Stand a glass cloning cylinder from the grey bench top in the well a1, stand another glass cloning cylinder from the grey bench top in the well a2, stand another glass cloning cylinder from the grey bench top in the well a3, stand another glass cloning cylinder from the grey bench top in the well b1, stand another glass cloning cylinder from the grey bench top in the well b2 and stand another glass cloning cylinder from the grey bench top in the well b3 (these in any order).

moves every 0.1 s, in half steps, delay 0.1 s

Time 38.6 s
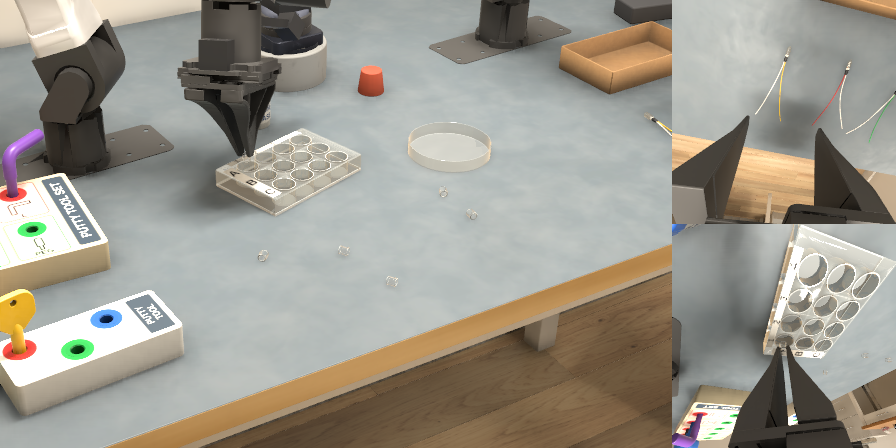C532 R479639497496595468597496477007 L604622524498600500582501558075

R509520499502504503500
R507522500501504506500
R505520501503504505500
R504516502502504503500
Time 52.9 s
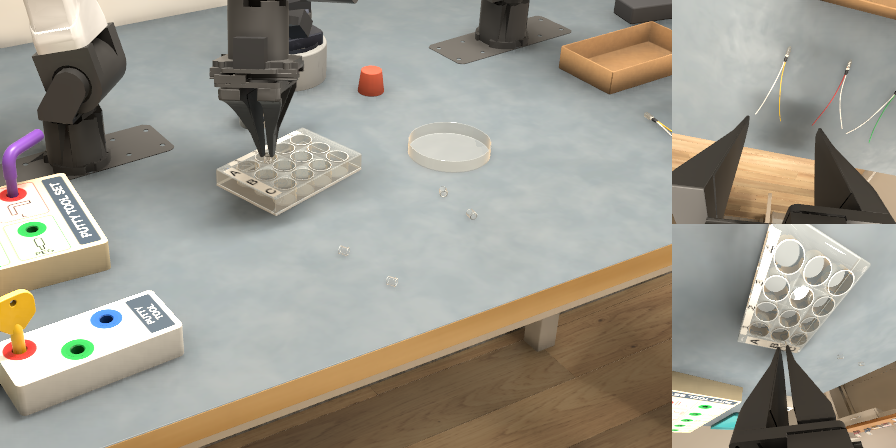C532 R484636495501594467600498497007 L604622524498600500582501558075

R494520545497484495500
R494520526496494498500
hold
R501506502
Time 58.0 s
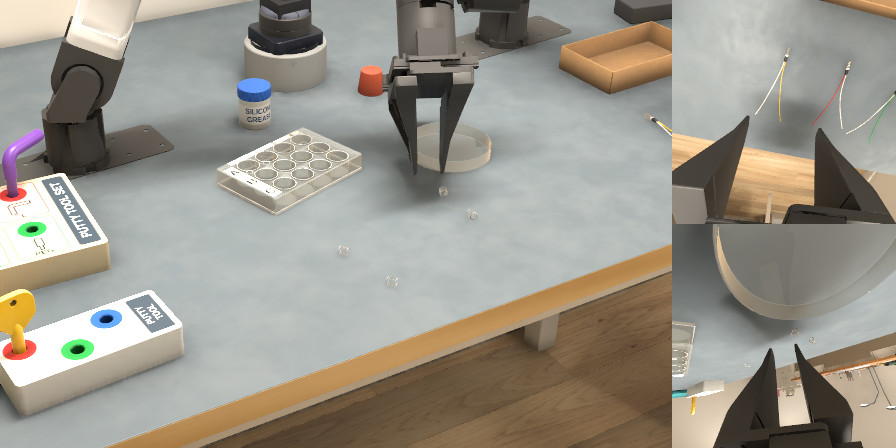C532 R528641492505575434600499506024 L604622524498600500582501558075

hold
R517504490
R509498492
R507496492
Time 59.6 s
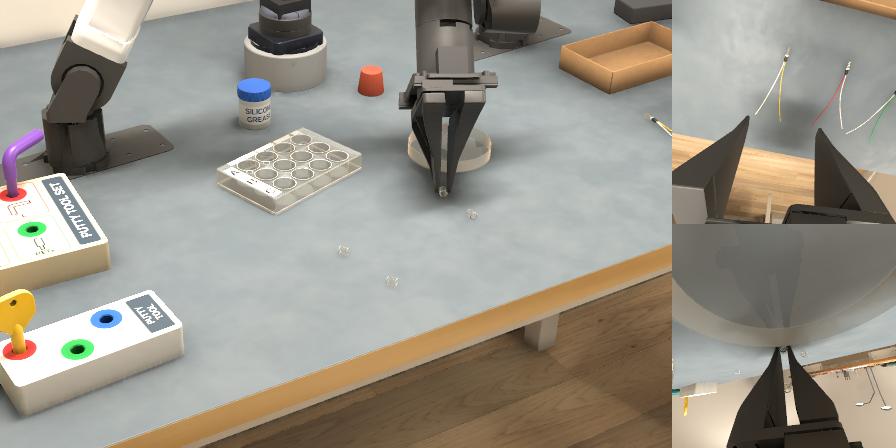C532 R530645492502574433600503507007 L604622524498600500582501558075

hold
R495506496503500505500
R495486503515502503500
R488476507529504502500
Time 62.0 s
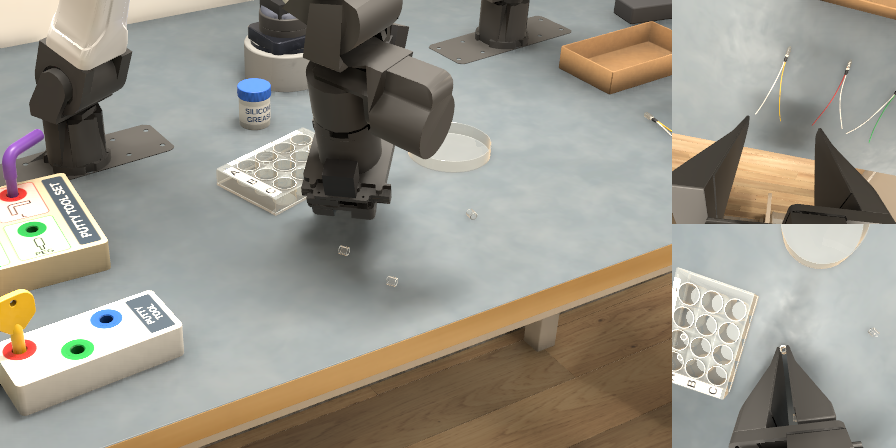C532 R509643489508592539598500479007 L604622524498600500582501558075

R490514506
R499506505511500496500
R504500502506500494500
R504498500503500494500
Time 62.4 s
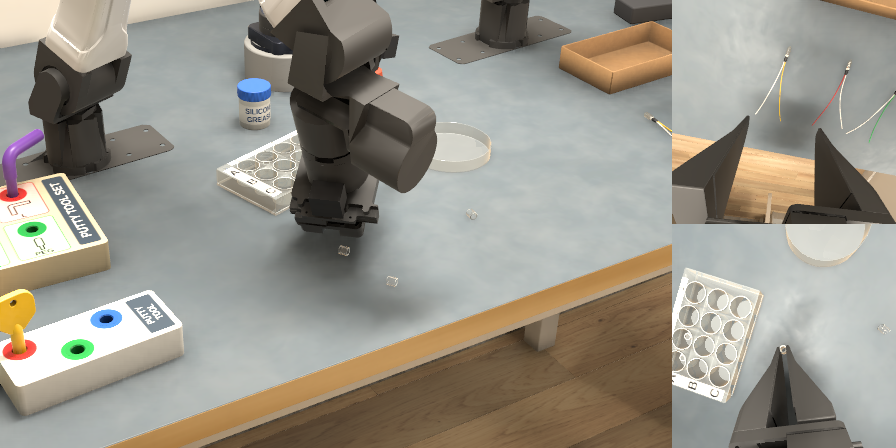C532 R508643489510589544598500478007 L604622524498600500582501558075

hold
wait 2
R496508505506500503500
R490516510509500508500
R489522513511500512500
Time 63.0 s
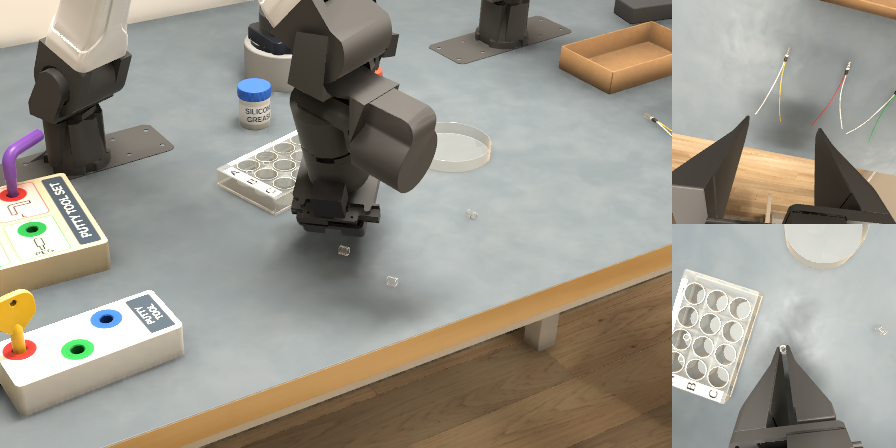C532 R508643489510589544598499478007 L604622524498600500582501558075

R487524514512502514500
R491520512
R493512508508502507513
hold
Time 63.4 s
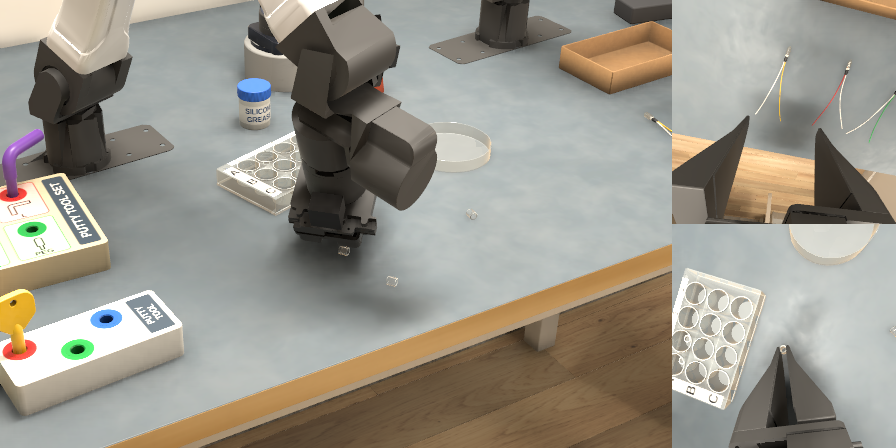C532 R507646490507588547598504478011 L604622524498600500582501558075

hold
hold
R496508505503502505504
R495504499490502506500
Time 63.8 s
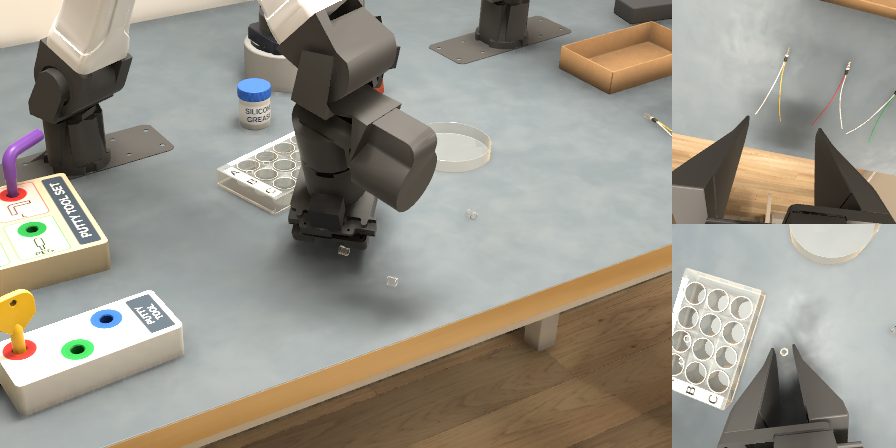C532 R507646490507588547598504478024 L604622524498600500582501558075

R497500490474502508500
R496496484458504510500
R495490480442502512500
R496486477435502512500
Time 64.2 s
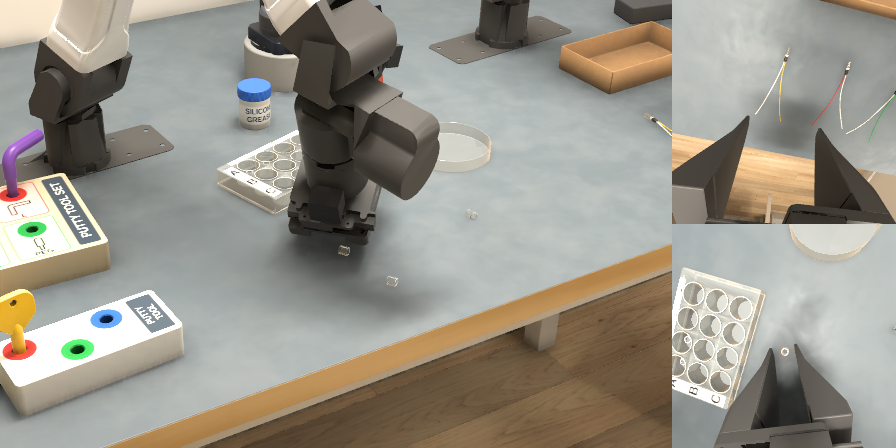C532 R507645490504593537597505478024 L604622524498600500582501558075

R499486475434504510500
R499490475434506510500
R497492474437508511500
R498492476436508509500
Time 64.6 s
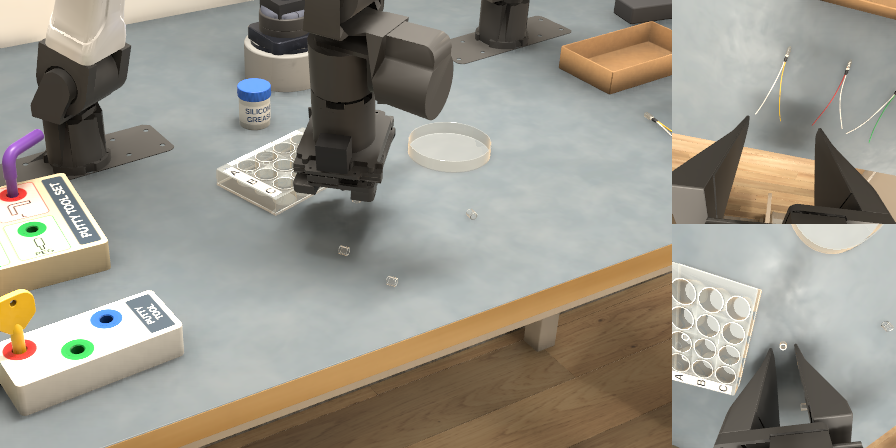C532 R507643489500599510598502478024 L604622524498600500582501558075

R498490476438508508500
R499490478438508505500
R496492481441506506500
R491504489450504510500
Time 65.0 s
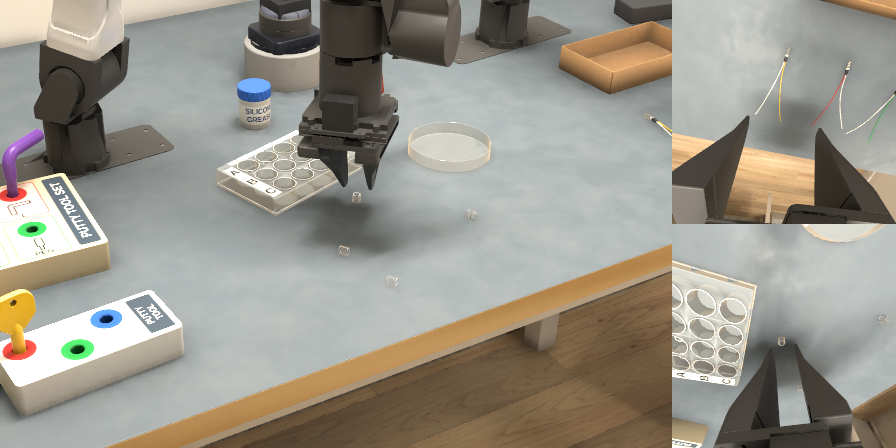C532 R508642488497599484598500478024 L604622524498600500582501558075

R485514495462502515500
R484514496473502513500
hold
R485508495491504508500
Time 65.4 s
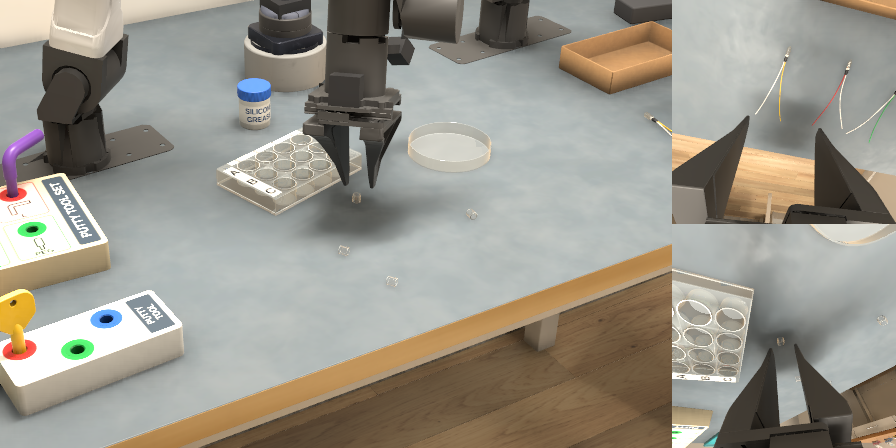C532 R508642488494595470598499479024 L604622524498600500582501558075

R490504494494502506500
R492504498496502505500
hold
R493504500
hold
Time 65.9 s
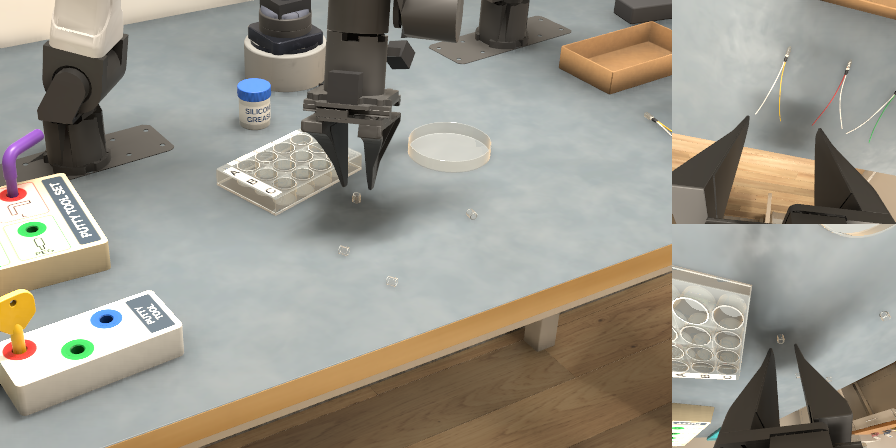C532 R507642488493595468598500478024 L604622524498600500582501558075

R494506501498500504495
R496514500500500504500
R497524499501500506500
R497528499502500508500
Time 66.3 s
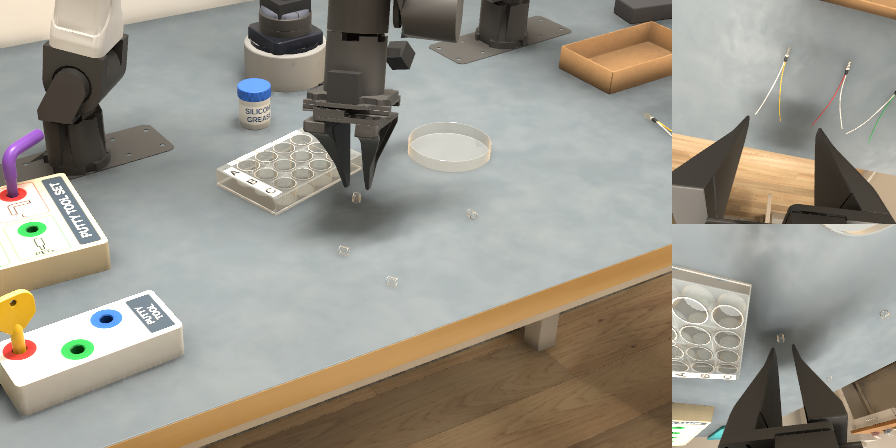C532 R507642488493595468598500478019 L604622524498600500582501558075

R497530499
R500520500
R503510501
hold
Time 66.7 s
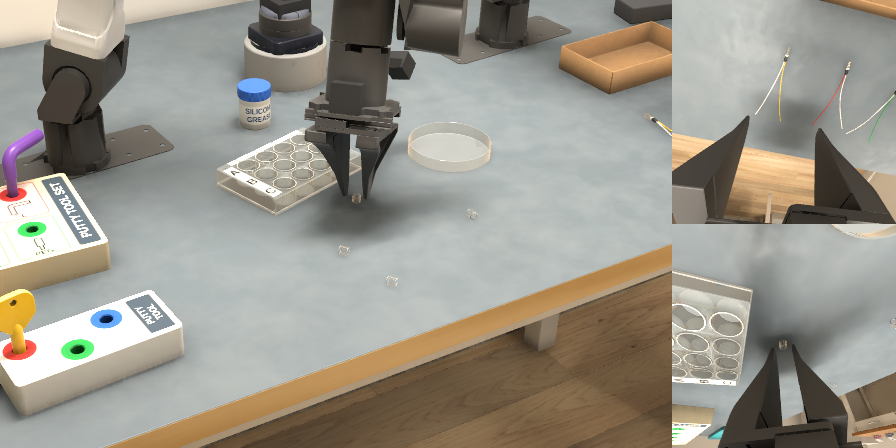C532 R507645487490595469597503478019 L604622524498600500582501558075

R503504501500500500500
hold
hold
R502504499500500500489
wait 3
R499492503500494500500
R494468506498486501500
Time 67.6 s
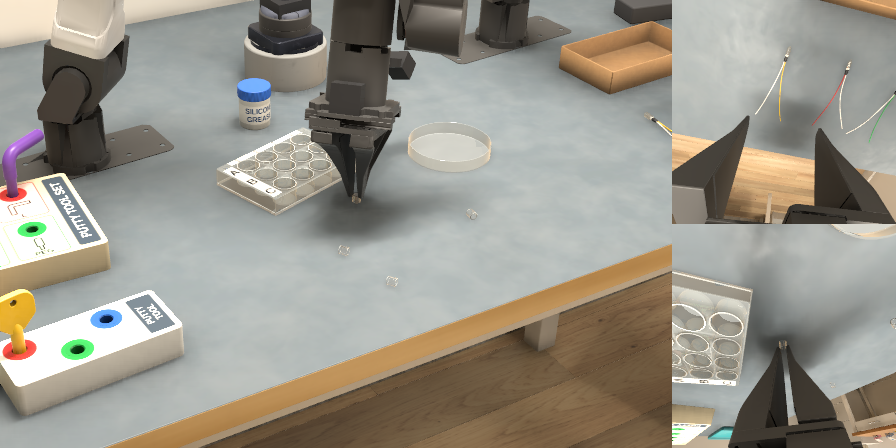C532 R507645487490595469597503478007 L604622524498600500582501558075

R482454513498474501500
R466450524498462504500
R461450532497454502500
R457462538496448500500
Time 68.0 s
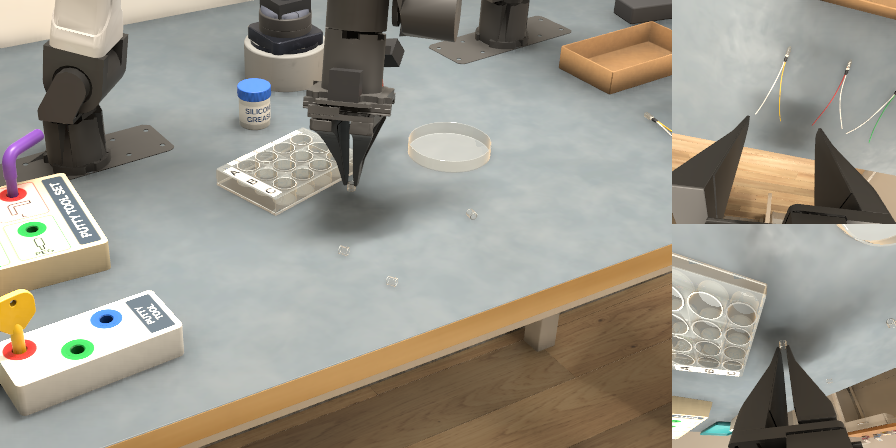C532 R505639490495594468599501489007 L604622524498600500582501558075

R450480545498446501500
R448490550502444499500
R450492554502444496500
R456494555502444492500
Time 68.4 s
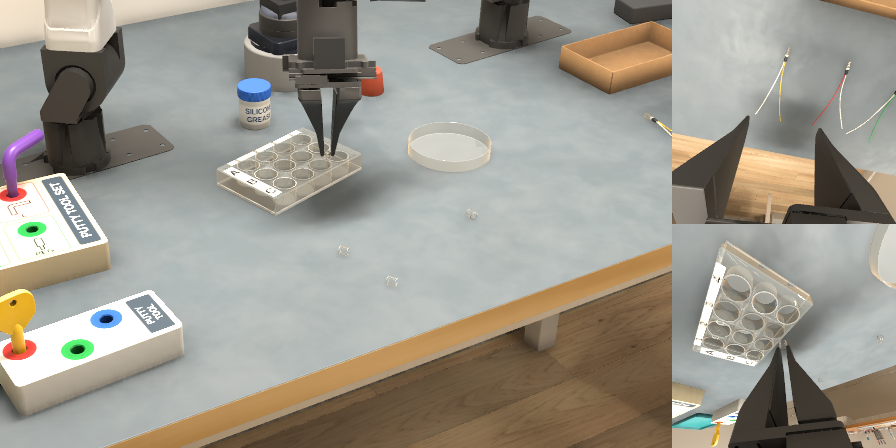C532 R498637497503594467599502513007 L604622524498600500582501558075

R457498554504448491500
R460504551503454489500
R464510541502464492500
R470516531499478494500
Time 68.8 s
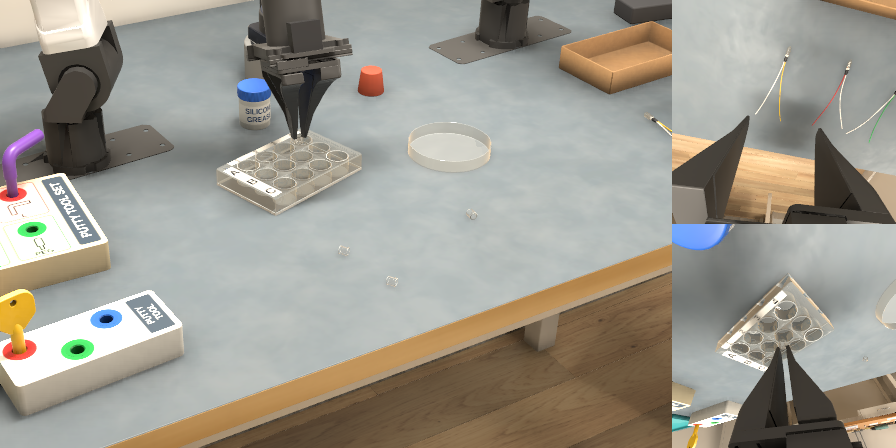C532 R491637504513594470594498535007 L604622524498600500582501558075

R480516521
R491514512498496497500
R500506504
R507500500
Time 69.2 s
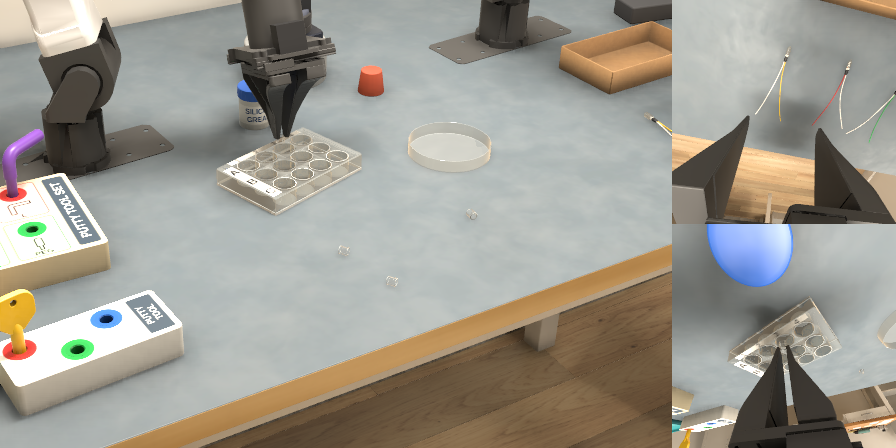C532 R488639506515594470592498540007 L604622524498600500582501558075

R509498499
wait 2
R508506498497502499500
R507514496497504502500
R507520496496504505500
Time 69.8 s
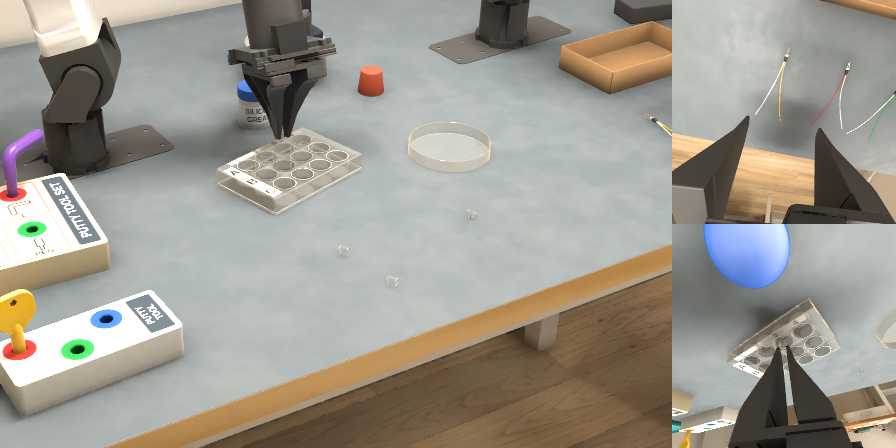C532 R488639506515594470592498539007 L604622524498600500582501558075

R504522495497504506500
R504520495499504505500
R505516497498502504500
R505514497498502504500
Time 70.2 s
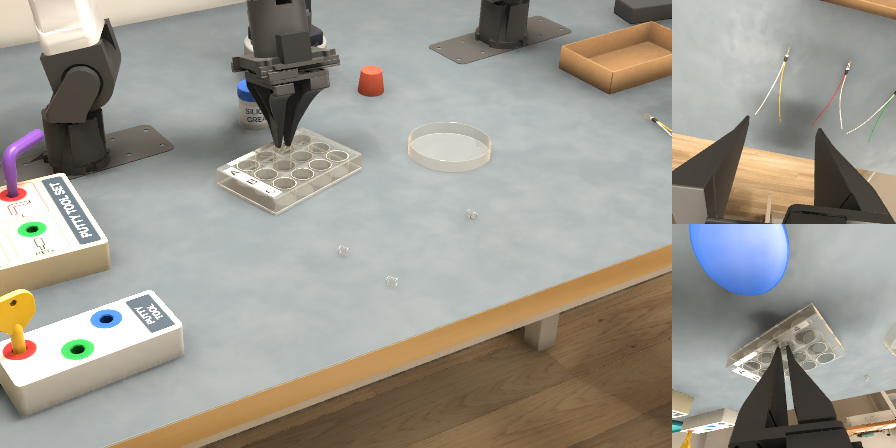C532 R488641506511595469592502538007 L604622524498600500582501558075

R503514498
hold
R503508498498502501500
hold
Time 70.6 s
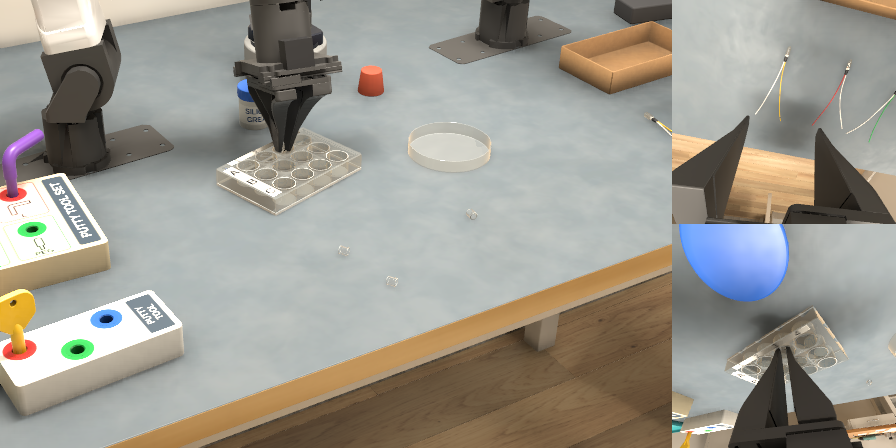C532 R488642506510595469592503538007 L604622524498600500582501558075

R502506496
hold
R505502497499502498500
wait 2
R503502498499502498505
hold
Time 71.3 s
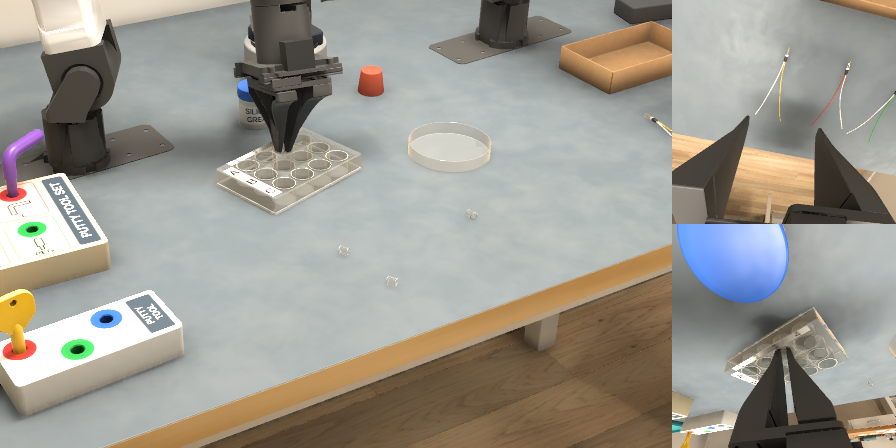C532 R488643506509595469592503538007 L604622524498600500582501558075

hold
R503502498499502498495
R503502498499502498495
R503502498499502498505
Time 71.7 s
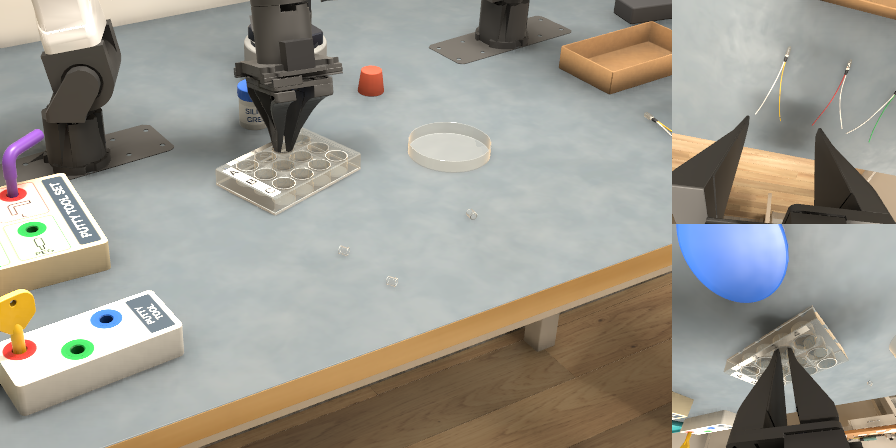C532 R488643506509595469592503538000 L604622524498600500582501558075

R503502498499502498510
hold
hold
R503502498499502498497
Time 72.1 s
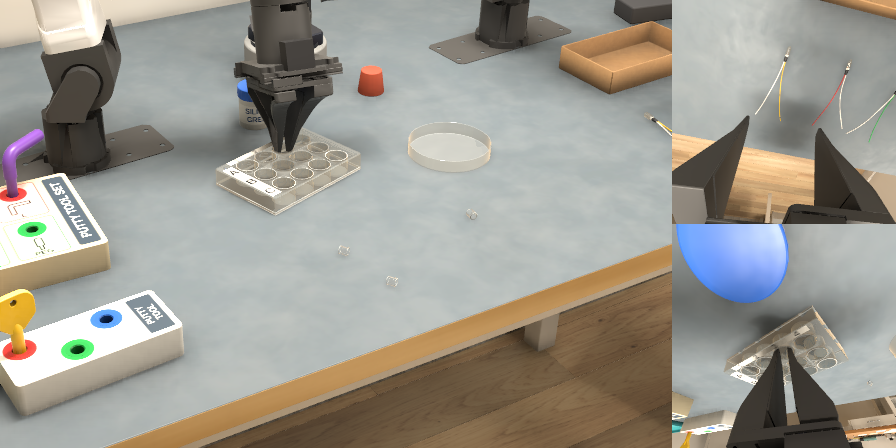C532 R488643506509595469592503538009 L604622524498600500582501558075

hold
R503502498499502498505
hold
R501496497499500498500
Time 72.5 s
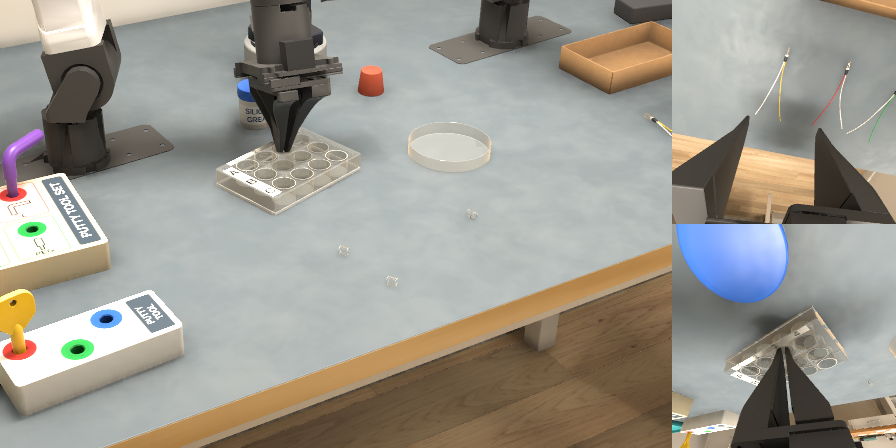C532 R488643506509595469592503538006 L604622524498600500582501558075

R496486498498498497500
R493476495499496494500
R493466495497496490500
R513462483490496487500
R549466469479496484500
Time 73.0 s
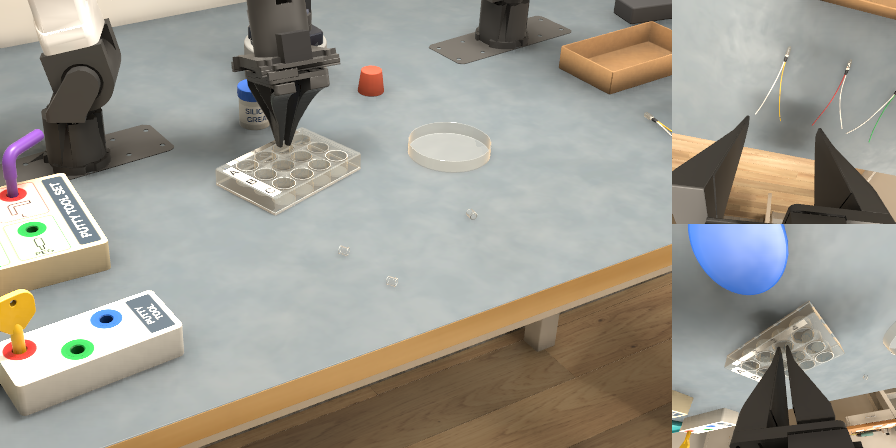C532 R489640506514594469592499539006 L604622524498600500582501558075

R585474451469498486500
R618478437463498484500
R638488428462500485518
R643494423462500485500
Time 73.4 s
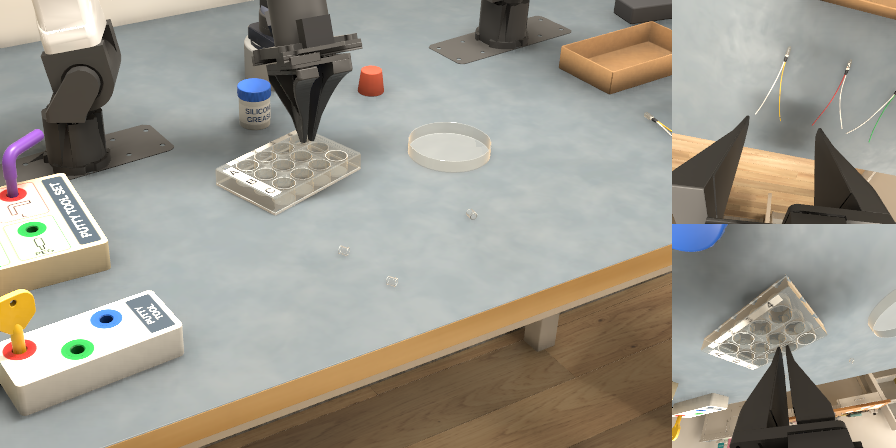C532 R500637500518589458592500540008 L604622524498600500582501558075

R642496421464500486500
R638498423466500485500
R636500424468498484500
R633506426469500483500
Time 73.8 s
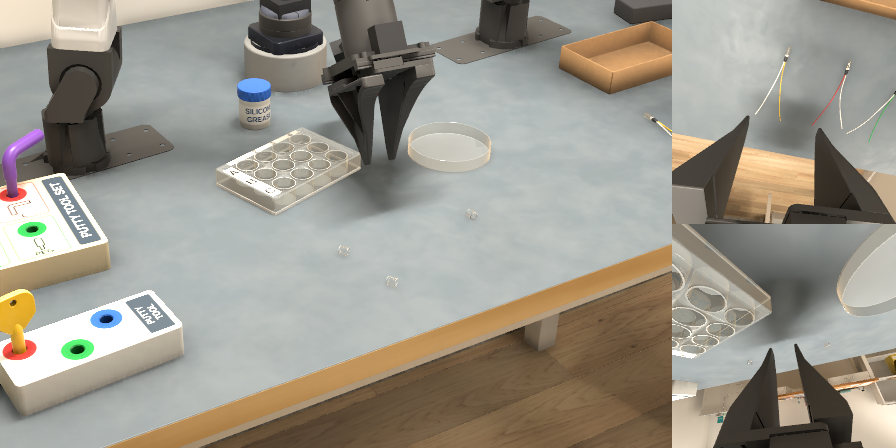C532 R518638491521582446592502539024 L604622524498600500582501558075

R623510432473500485500
R607512441479500487500
R586512453
R565514465492500493500
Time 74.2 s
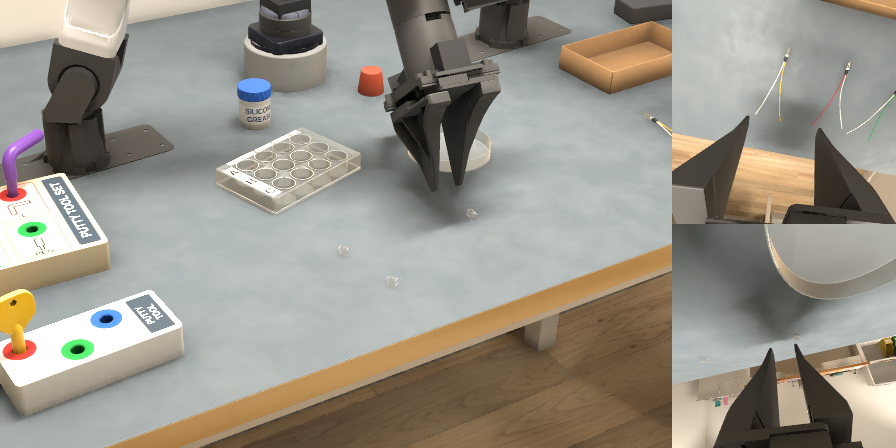C532 R533641484525575439592501539024 L604622524498600500582501558075

R546512476497500495500
hold
R518504487
R511496491
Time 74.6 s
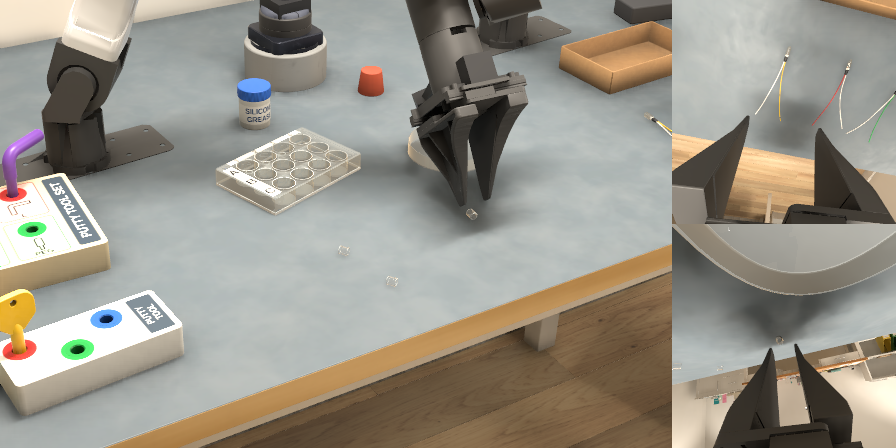C532 R537642481526574438592500539024 L604622524498600500582501558075

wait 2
R505508493497500502500
R499522491496502505495
R497530490495502507500
R495536491
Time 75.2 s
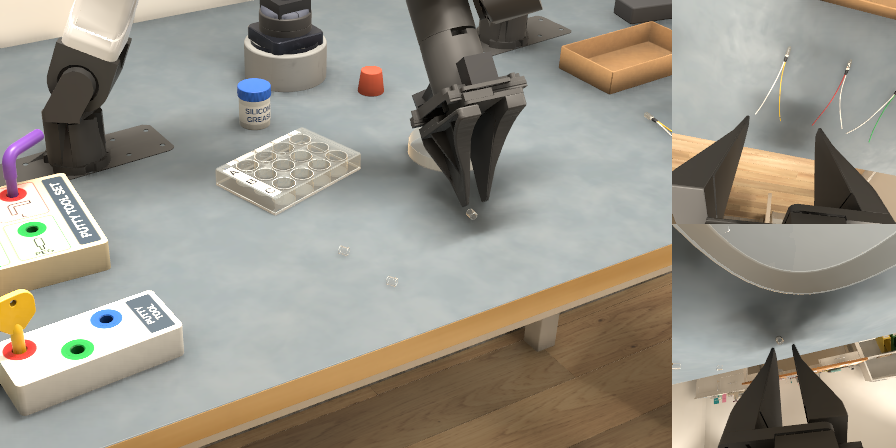C532 R536643481525574438592501539019 L604622524498600500582501558075

R495532491495502507500
hold
R499518494
R498518492496502505489
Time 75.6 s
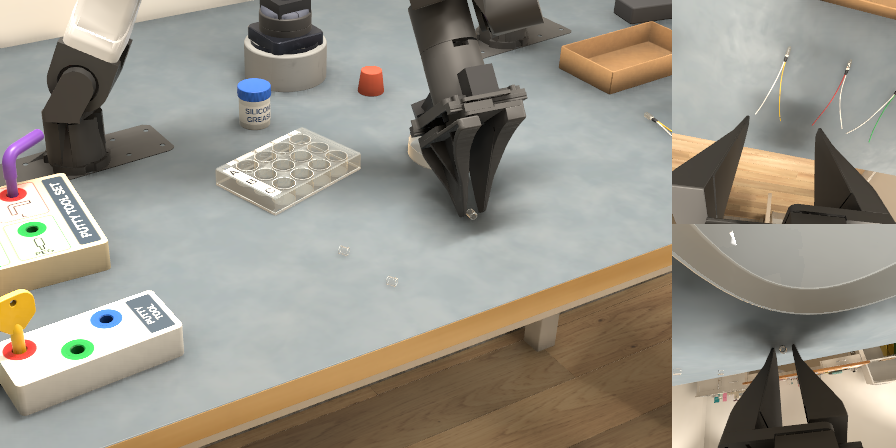C532 R536645481524575438592503539019 L604622524498600500582501558075

hold
hold
R502518496499502503497
hold
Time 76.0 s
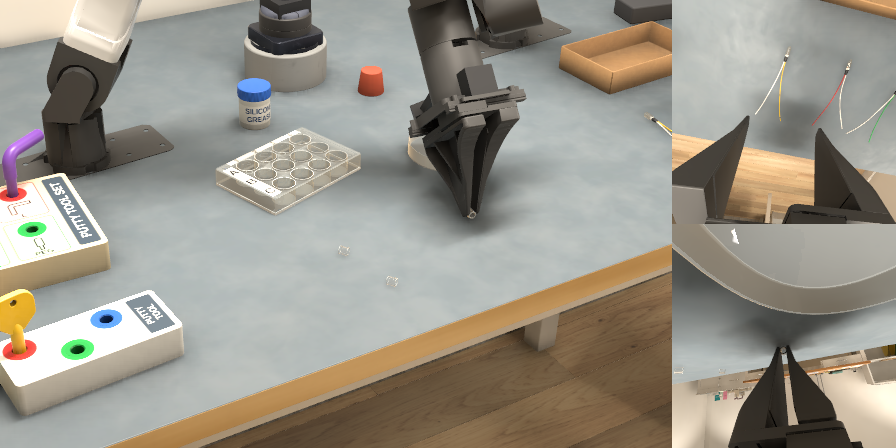C532 R536645481523574437592504538007 L604622524498600500582501558075

hold
R496506500504504502500
R487486505515508505500
R475482512527514510500
R464492514538520518500
R459498512546526520500
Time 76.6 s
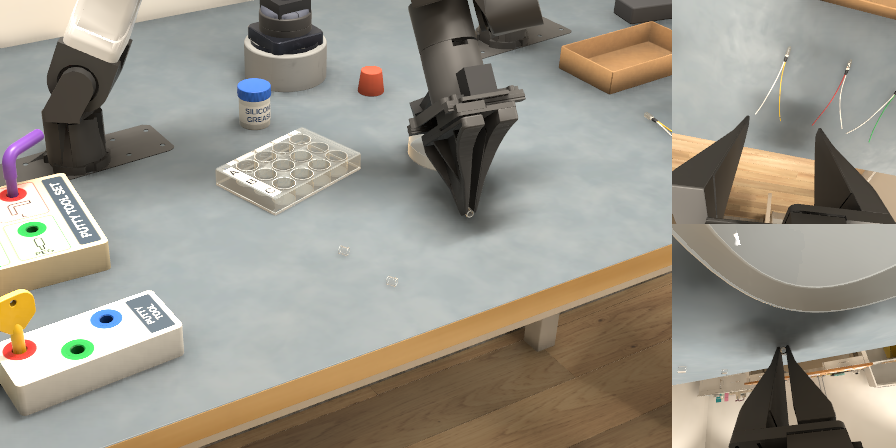C532 R535644481520578440593504536007 L604622524498600500582501558075

R454502512549530521500
R451508514553530520500
R450508517553530520500
R452504521556530517500
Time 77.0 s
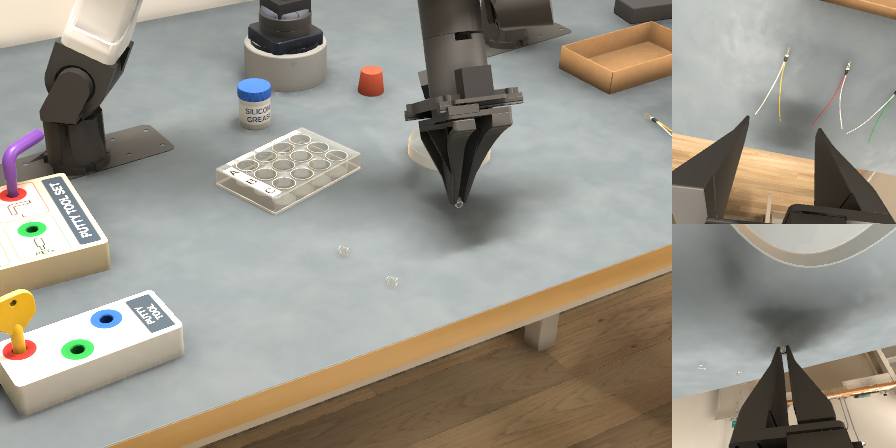C532 R531642481509589454597503525007 L604622524498600500582501558075

R456500520554530513500
R459498521554530510500
R459500521553530509500
R457498522554530506500
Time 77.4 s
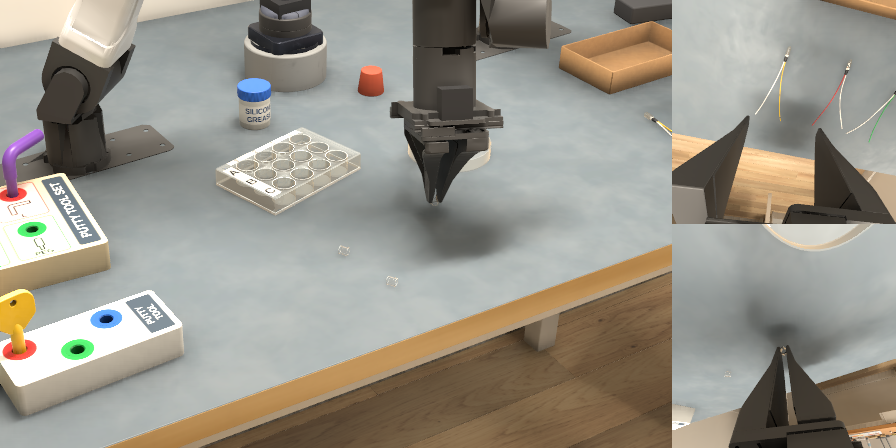C532 R525642481500597475599503513007 L604622524498600500582501558075

R457492522552530502500
R457488522553528500500
R459484521553528495500
R460482518551526492500
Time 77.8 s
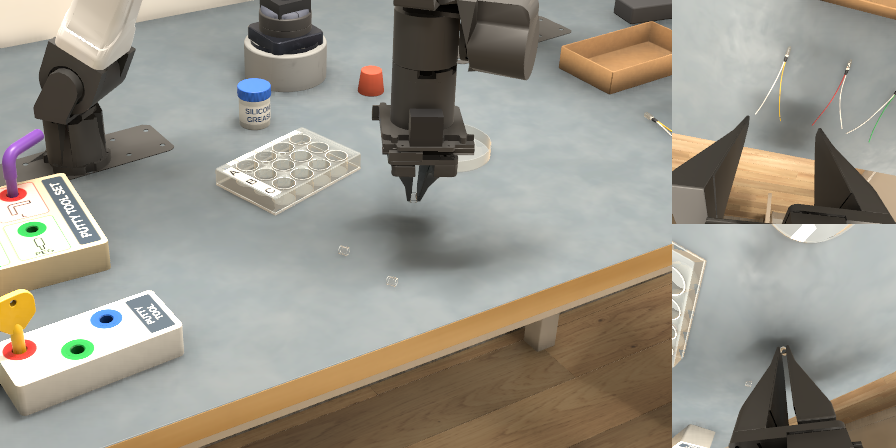C532 R519642482497600497600503500007 L604622524498600500582501558075

R469478515548524484500
R477478513547524478500
R479480512546522476500
R479484512545522474500
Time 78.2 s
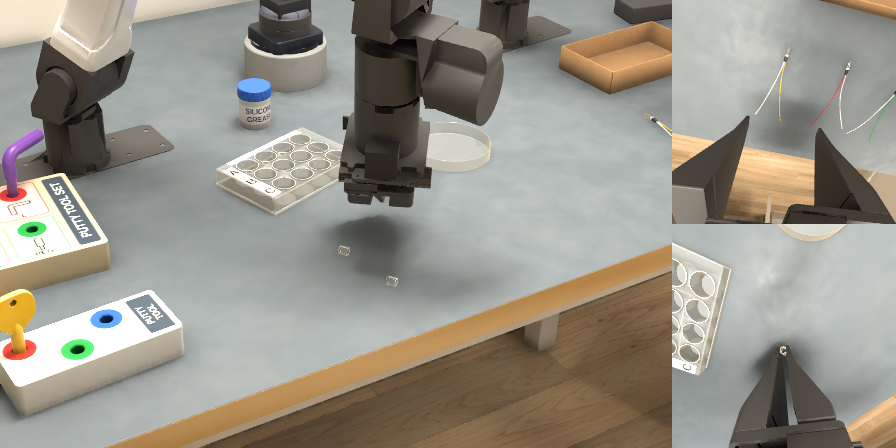C532 R513642482501598519599502486007 L604622524498600500582501558075

R478488510543522475500
R478496510540520477500
R475508509533516486500
R482512508525512491500
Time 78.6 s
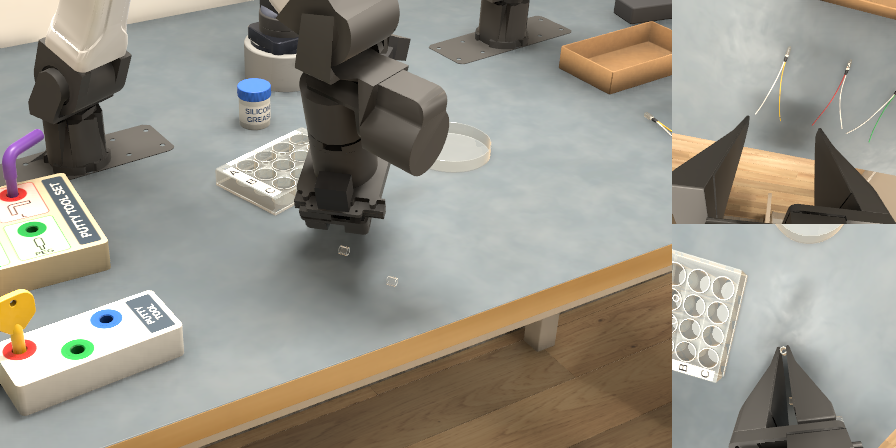C532 R508643483510592537597500474007 L604622524498600500582501558075

R491510508
R500506504
R505500501505500493500
R506498499
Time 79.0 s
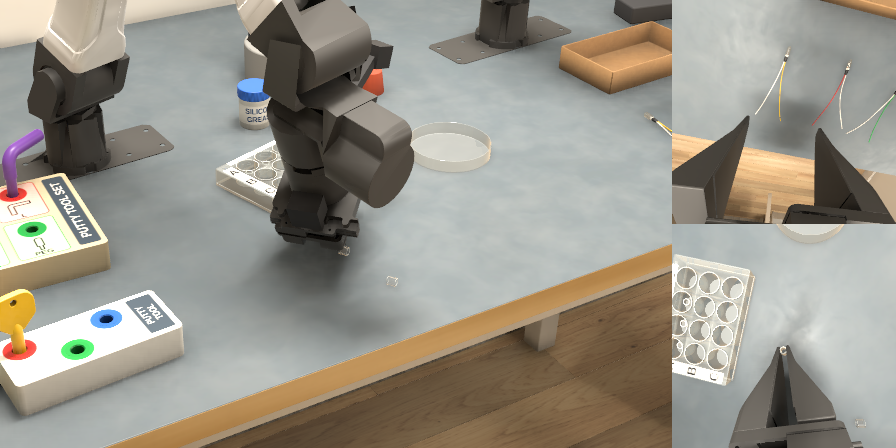C532 R506643483514589543595500470007 L604622524498600500582501558075

hold
hold
R501510502504498500500
R497518506506498503500
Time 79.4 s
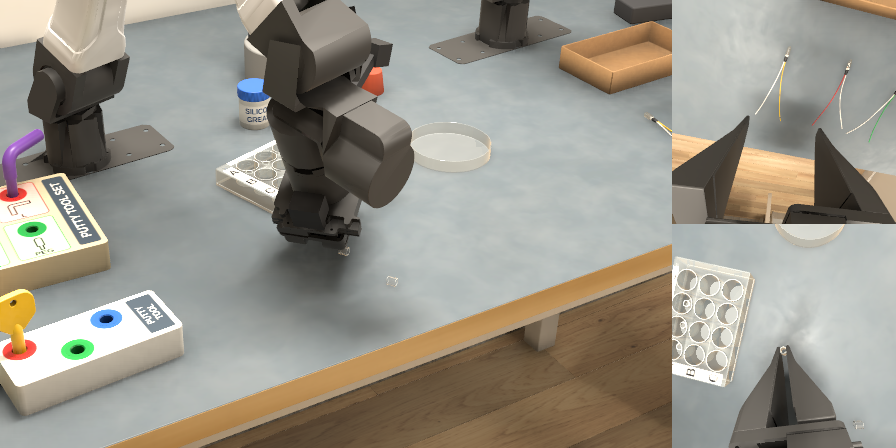C532 R506643484514589543596499471007 L604622524498600500582501558075

R493526508510498506500
R493528508510498506500
R495524507
R499516505506500503513
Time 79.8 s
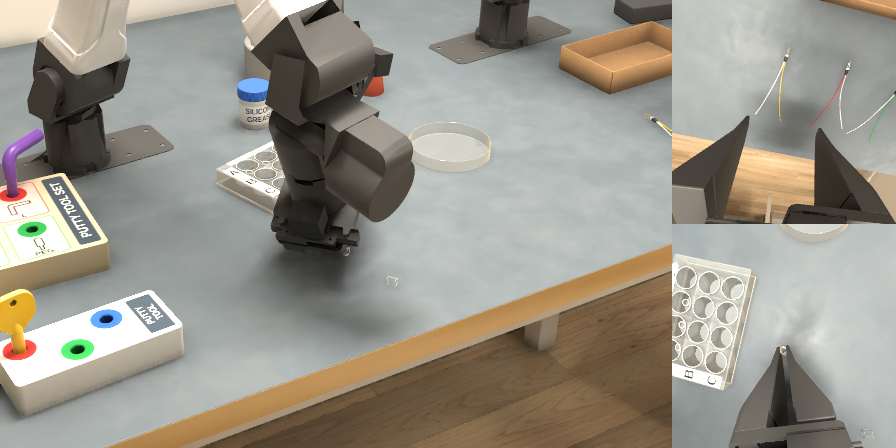C532 R505646484511588546596503471007 L604622524498600500582501558075

hold
hold
hold
R498510501501500502504
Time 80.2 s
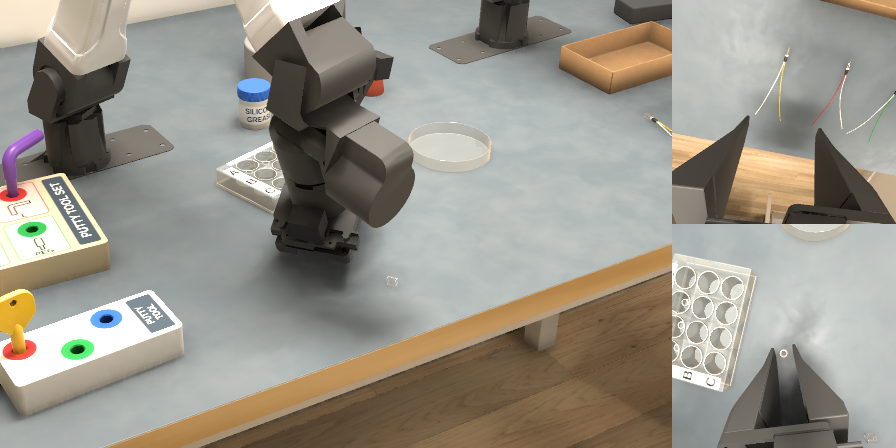C532 R506646485511588546596503471020 L604622524498600500582501558075

R497504495490502506500
R494500490474502510500
R493494483458504515500
R493490479444504518500
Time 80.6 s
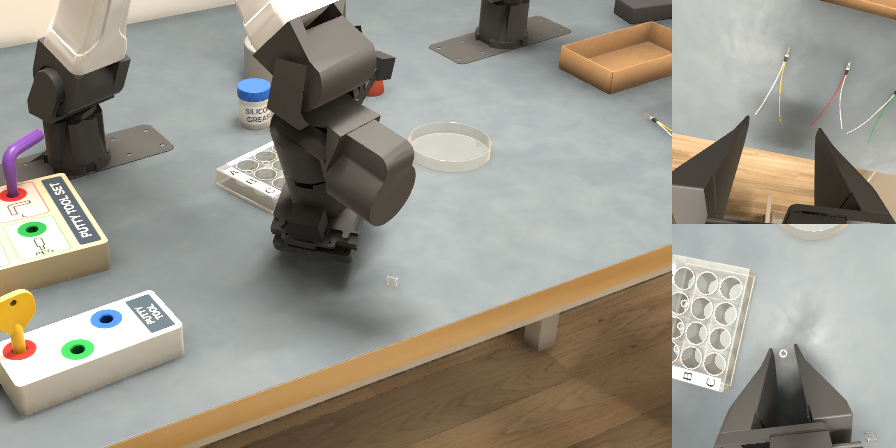C532 R506646485509590542596503471024 L604622524498600500582501558075

R495484475437504518500
R497486474437506518500
R495490475438506517500
R493492476438508517500
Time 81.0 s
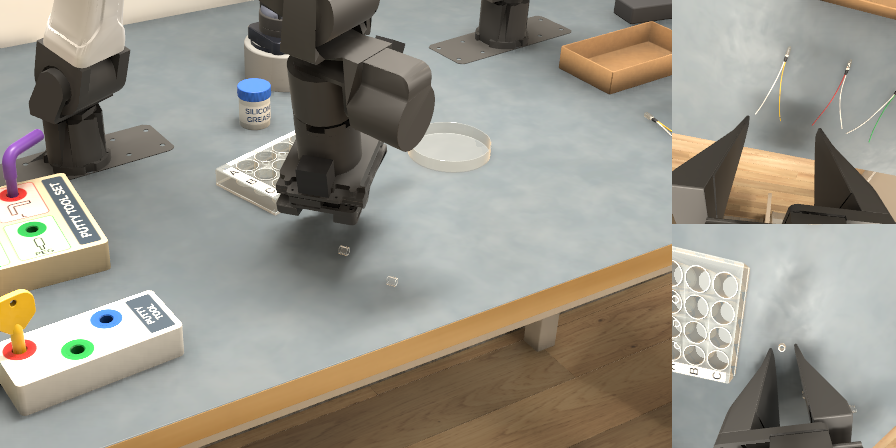C532 R506643483503599516596502471024 L604622524498600500582501558075

R493494476439508514500
R496492477438508512500
R496490477440506511500
R497492479441506510500
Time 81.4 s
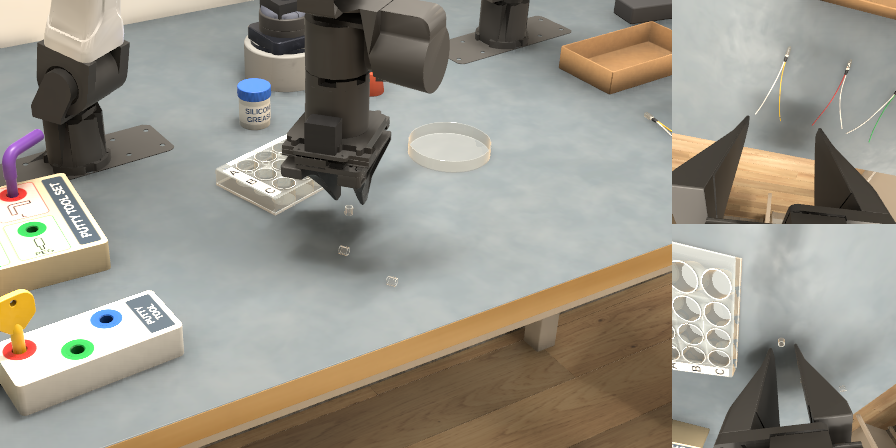C532 R506642482497600491596501471024 L604622524498600500582501558075

R493502488452504513500
R486512496463502516500
R486512499476502514500
R485512497484502512500
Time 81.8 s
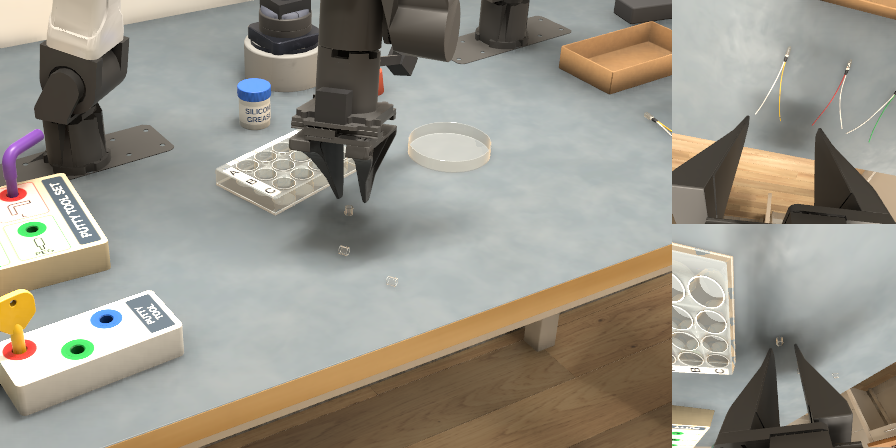C532 R506642482492596473596500472024 L604622524498600500582501558075

R486508496491504508500
R491504496494502506500
R492502498496502505500
hold
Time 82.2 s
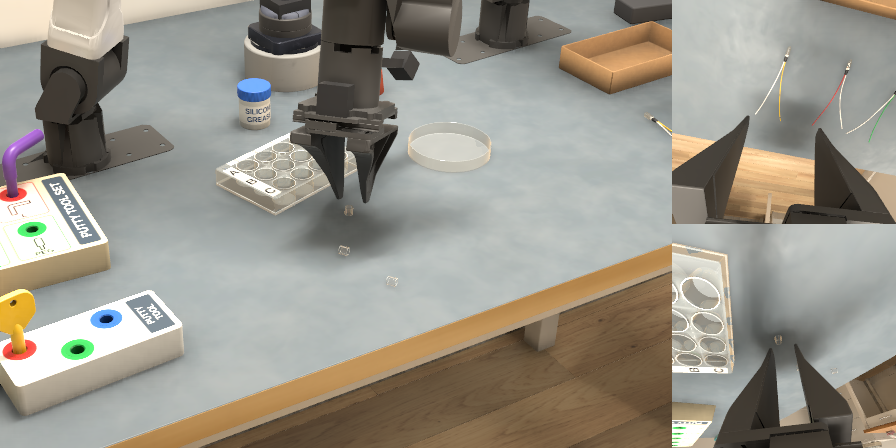C532 R506642482491595469596500471024 L604622524498600500582501558075

hold
hold
R492514502501498506495
R490524503504494511500
R490528503
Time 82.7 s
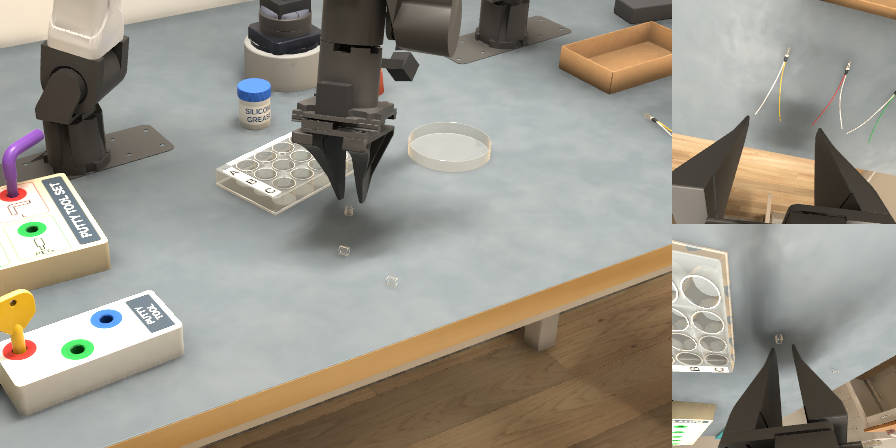C532 R506642482491595469596500471019 L604622524498600500582501558075

R489530501505494513500
R494518501502496508500
R498508501
hold
